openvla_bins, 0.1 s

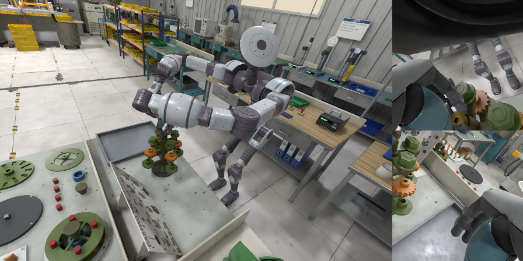R -289 -156 1230, -12 81 57, -57 41 -71, 50, tips 21 23 153, 34 93 154, 9 93 154. L -173 11 993, -14 80 58, -59 41 -70, 17, tips 25 -39 153, 34 -75 154, 8 -77 154. Base. Camera 1643, 12 -81 -57

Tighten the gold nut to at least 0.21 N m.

128 128 128 128 128 128 109 128 128 128 128 128 128 128 128 128 128 128 128 127 136 135 5 128 127 127 128 128 128 128 128 128 128 128 128
